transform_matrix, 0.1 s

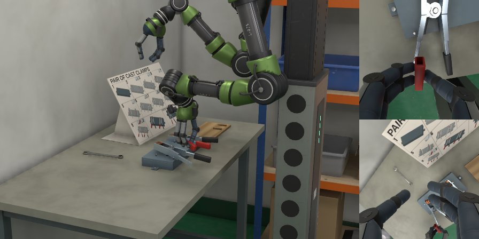R 507 -57 1168, 24 9 -97, -62 -75 -23, 27, tips 0 -23 146, 12 22 146, -12 21 146. L 253 136 907, -5 4 -100, -32 -95 -2, 8, tips 0 13 145, 12 -14 145, -12 -11 146. Base. Camera -480 1904 1549, 38 -88 -28, -92 -40 0
right matrix: 0.746 -0.620 0.242 0.507 -0.654 -0.751 0.090 -0.057 0.126 -0.226 -0.966 1.168; gripper: 0.027; thumb: 0.000 -0.023 0.146; index: 0.012 0.022 0.146; middle: -0.012 0.021 0.146
left matrix: 0.947 -0.315 -0.054 0.253 -0.314 -0.949 0.037 0.136 -0.063 -0.018 -0.998 0.907; gripper: 0.008; thumb: 0.000 0.013 0.145; index: 0.012 -0.014 0.145; middle: -0.012 -0.011 0.146
base: 0.000 0.000 0.000

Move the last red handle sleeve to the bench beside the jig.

right index: 0.012 0.021 0.146
left matrix: 0.950 -0.307 -0.056 0.255 -0.305 -0.952 0.036 0.141 -0.064 -0.017 -0.998 0.908; gripper: 0.000; thumb: 0.000 -0.005 0.137; index: 0.012 -0.001 0.140; middle: -0.012 0.004 0.140
